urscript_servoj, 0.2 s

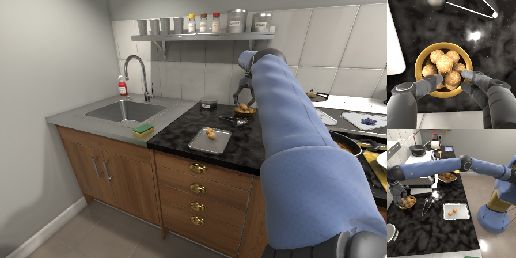R joints -55 132 -17 29 -37 84 71, 698 -1062 66, 6 7 -100, 92 38 8, 41, tips 0 -32 176, 15 32 178, -15 32 178. Torso joints 414. Base. Head -43 26. Camera 122 -72 421, 66 -61 -44, -68 -73 0
servoj([-0.9647, 2.3069, -0.3030, 0.4981, -0.6408, 1.4589, 1.2453])
rq_move(186)
set_thumb([0.000, -0.032, 0.176])
set_index([0.015, 0.032, 0.178])
set_middle([-0.015, 0.032, 0.178])
set_torso([0.414])
set_base([0.000, 0.000, 0.0000])
set_head([-0.7512, 0.4486])

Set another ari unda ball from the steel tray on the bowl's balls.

servoj([-0.9317, 2.3221, -0.3302, 0.5152, -0.6531, 1.4819, 1.2390])
rq_move(180)
set_thumb([0.000, -0.034, 0.176])
set_index([0.015, 0.034, 0.178])
set_middle([-0.015, 0.034, 0.178])
set_base([0.000, 0.000, -0.0001])
set_head([-0.7494, 0.4512])
